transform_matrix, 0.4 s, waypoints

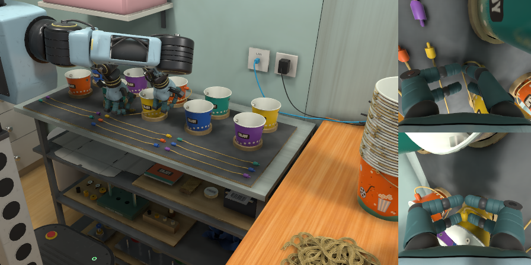R 511 -240 71, 50 10 -86, -87 8 -49, 0, tips 19 -8 108, 19 8 107, -19 12 109, -19 -12 109. L 441 -66 25, 25 -1 -97, 97 -3 25, 0, tips 1 1 133, 19 -13 106, -19 -13 105, -19 12 105. Base. Camera -575 -1010 707, 75 44 -50, 51 -86 1
right matrix: -0.015 -0.866 0.500 0.511 -0.992 0.075 0.101 -0.240 -0.125 -0.494 -0.860 0.071; gripper: 0.000; thumb: 0.019 -0.008 0.108; index: 0.019 0.008 0.107; middle: -0.019 0.012 0.109; ring: -0.019 -0.012 0.109
left matrix: 0.034 0.968 0.247 0.441 0.999 -0.033 -0.008 -0.066 0.000 0.248 -0.969 0.025; gripper: 0.000; thumb: 0.001 0.001 0.133; index: 0.019 -0.013 0.106; middle: -0.019 -0.013 0.105; ring: -0.019 0.012 0.105
base: 0.000 0.000 0.000

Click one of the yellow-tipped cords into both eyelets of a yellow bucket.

right matrix: -0.016 -0.866 0.499 0.512 -0.992 0.075 0.099 -0.240 -0.124 -0.494 -0.861 0.071; thumb: 0.019 -0.001 0.102; index: 0.019 -0.003 0.099; middle: -0.019 -0.002 0.099; ring: -0.019 0.002 0.098
left matrix: 0.027 0.972 0.234 0.431 1.000 -0.028 -0.001 -0.073 0.006 0.234 -0.972 0.023; thumb: 0.002 -0.006 0.131; index: 0.019 -0.013 0.105; ring: -0.019 0.013 0.105
